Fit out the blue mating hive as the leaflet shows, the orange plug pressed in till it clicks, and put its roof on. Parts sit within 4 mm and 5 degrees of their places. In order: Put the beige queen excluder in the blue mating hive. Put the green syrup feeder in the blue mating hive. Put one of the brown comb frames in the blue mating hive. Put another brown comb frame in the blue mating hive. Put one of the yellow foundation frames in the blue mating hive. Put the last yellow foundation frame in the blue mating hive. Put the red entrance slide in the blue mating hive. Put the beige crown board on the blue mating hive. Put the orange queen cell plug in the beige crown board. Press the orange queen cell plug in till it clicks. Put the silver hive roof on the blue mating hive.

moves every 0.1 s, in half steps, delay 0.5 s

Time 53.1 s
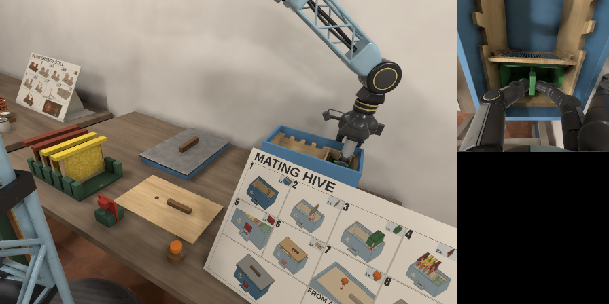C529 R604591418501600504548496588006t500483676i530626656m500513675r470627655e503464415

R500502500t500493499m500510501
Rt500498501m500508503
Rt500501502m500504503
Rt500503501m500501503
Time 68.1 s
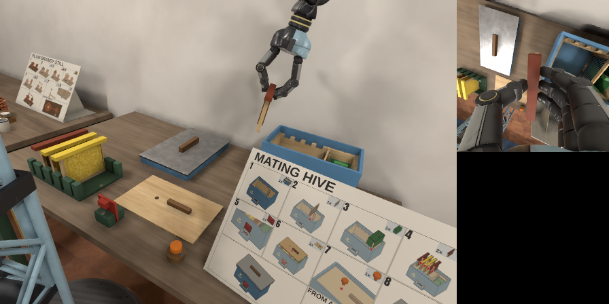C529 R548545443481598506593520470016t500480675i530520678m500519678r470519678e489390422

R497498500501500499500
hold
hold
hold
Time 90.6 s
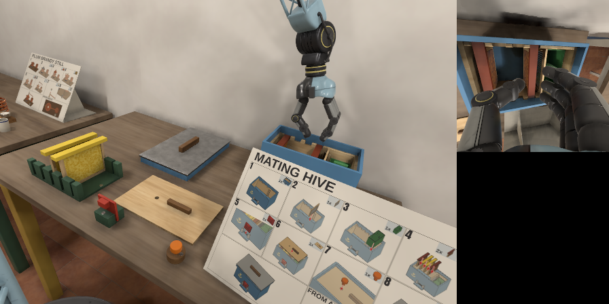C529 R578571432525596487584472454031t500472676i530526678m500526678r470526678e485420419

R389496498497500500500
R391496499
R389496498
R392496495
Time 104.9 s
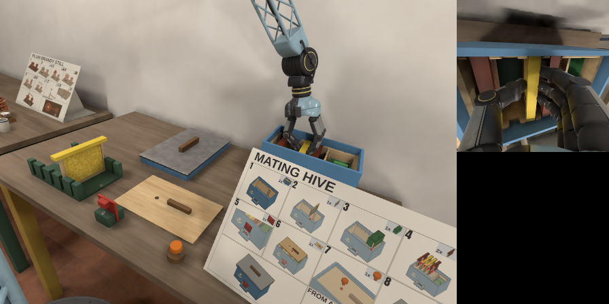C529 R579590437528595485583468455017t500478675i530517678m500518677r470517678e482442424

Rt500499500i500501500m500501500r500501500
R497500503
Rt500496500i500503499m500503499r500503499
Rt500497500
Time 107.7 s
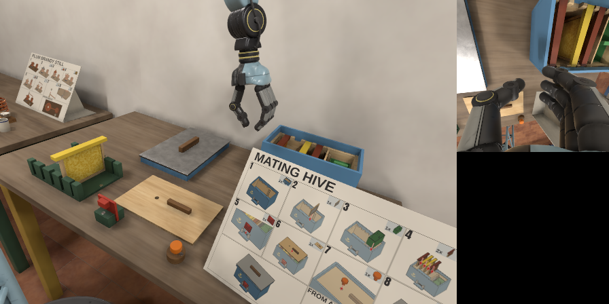C529 R524569431521597490586476454030t500472676i530526678m500526678r470526678e462397431

R392512487505500507500
R393514488505500507500
R394514487502500507500
R393514488502500507500
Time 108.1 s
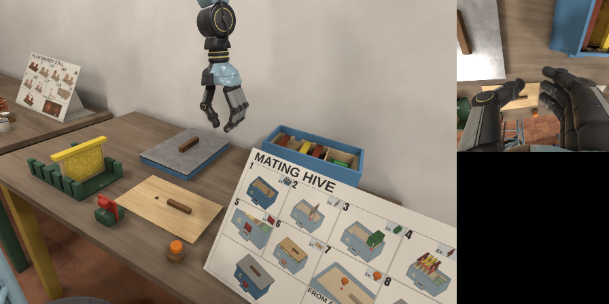C529 R498572428517598491587481454030t500472676i530526678m500526678r470526678e458393433

R392514487503500505500e487508512
R393514485503500505500
R393514488503500508500
R393514488
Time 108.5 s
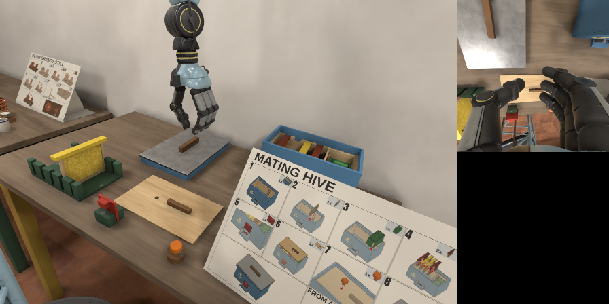C529 R475575425513599494588486454030t500472676i530526678m500526678r470526678e455392433

R394514487503500505500
R392514487503500505500
R392512487502500507500
R393512485502498507500
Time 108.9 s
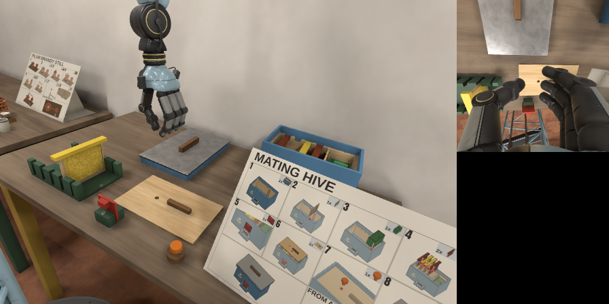C529 R452578422509600496588490454030t500472676i530526678m500526678r470526678e452394436

R394512486
R394512487502500504500
R407508490502500504500e463528526
R429504493502500504500e470522519
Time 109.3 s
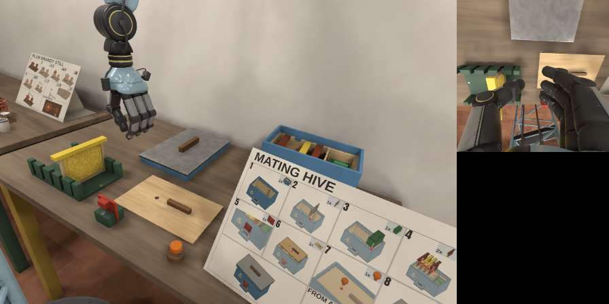C529 R428581419505600497588494454030t500472676i530526678m500526678r470526678e447400441

R460500494e481512510
R487500497
hold
hold
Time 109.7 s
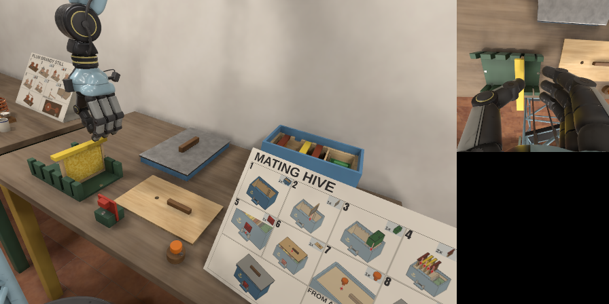C529 R409583417503600499589497454030t500472676i530526678m500526678r470526678e439407448

hold
hold
hold
hold
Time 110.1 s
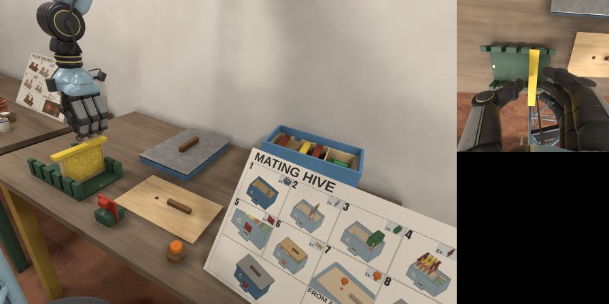C529 R404583416502600499589498454030t500472676i530526678m500526678r470526678e436408449

hold
R500520500
R503538500
R503540500
R501532501503500500500
R500528500
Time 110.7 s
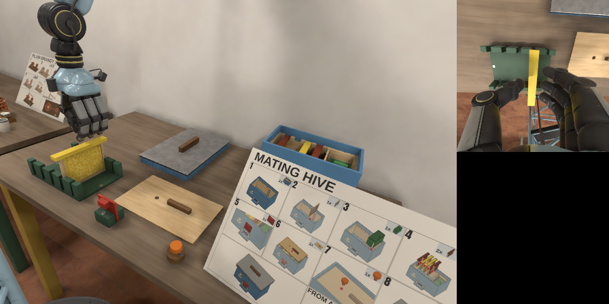C529 R404584416502600499589498454030t500472676i530526678m500526678r470526678e436408449

R501526499
R501516501
hold
hold
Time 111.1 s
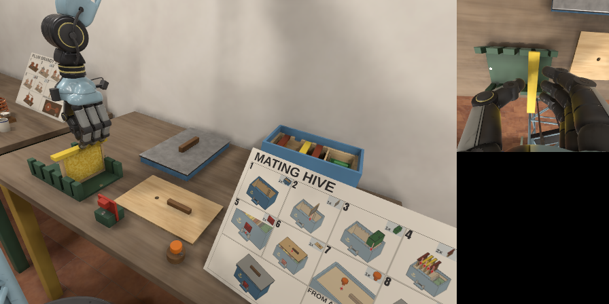C529 R405591416502600499589498454030t500472676i530526678m500526678r470526678e438417450

hold
Rt500502500i500497500m500498500r500498500
Rt500505500i500494500m500495500r500494500
Rt500505500m500495500
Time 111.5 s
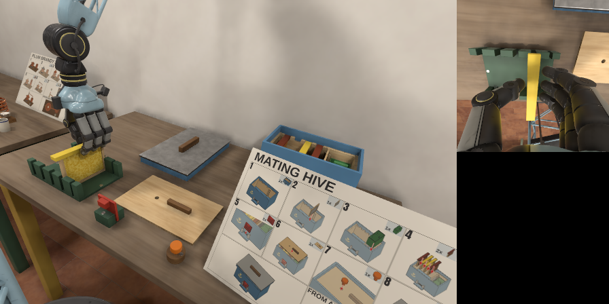C529 R405595416502600500589498454030t500472676i530526678m500526678r470526678e439421450

Rt500505500i500494500m500495500r500494500
Rt500505500i500494500m500495500r500494500
Rt500501500i500499500m500495500r500499500
Rt500502499i500498499m500499500r500498499
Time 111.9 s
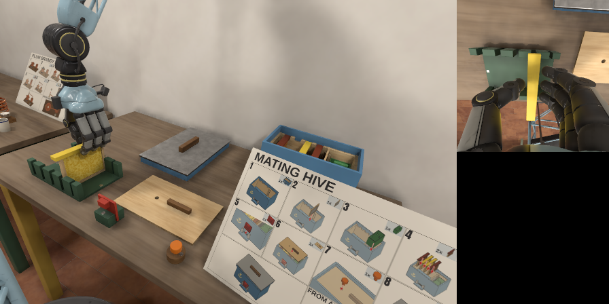C529 R405595416502600500589498454025t500475676i530522679m500523678r470522678e439421450

Rt500512495i500493497m500495498r500493497
Rt500522490i500487495m500490495r500488495
Rt500529486i500484494m500486494r500484494
Rt500528487
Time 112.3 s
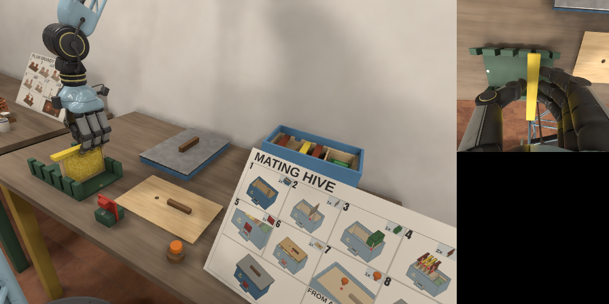C529 R405594416502600500589498454019t500477676i530519679m500519679r470519679e439421450

hold
hold
R500472500
R500444500
R500430500
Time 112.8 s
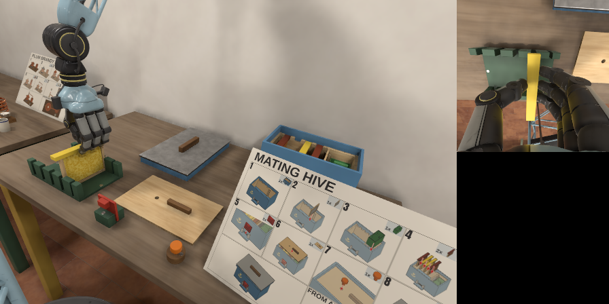C529 R405595416502600500589498454016t500479675i530518678m500518678r470518678e439421450

R501430499
R511438502
R529450504
R557456508
R583456512
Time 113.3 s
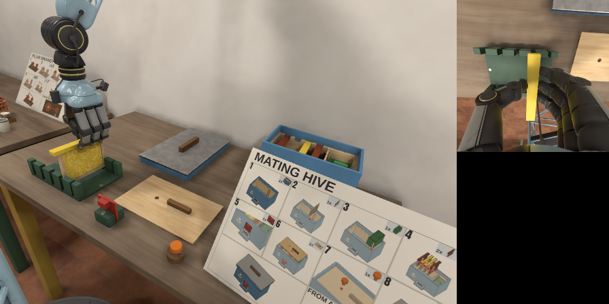C529 R405585416502600500589498454016t500479675i530518678m500518678r470518678e438411449

R597460514
R600464514
R601468515
R603470516
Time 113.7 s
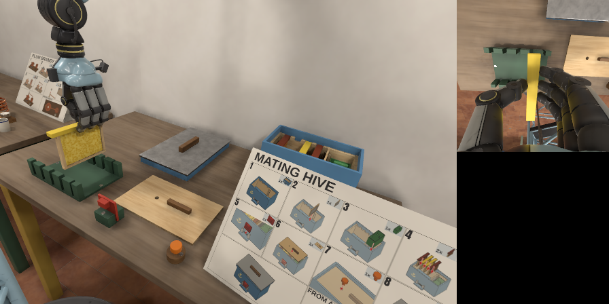C529 R409575417502600500589498454016t500479675i530518678m500518678r470518678e441396443

R603472514
R604472515
R604474515499502499500
R604474515
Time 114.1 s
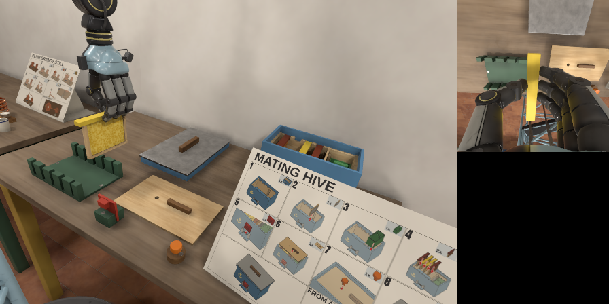C529 R432565420502600500589498454016t500479675i530518678m500518678r470518678e450383432

R603476517
R604478515
R604478515
R606478516
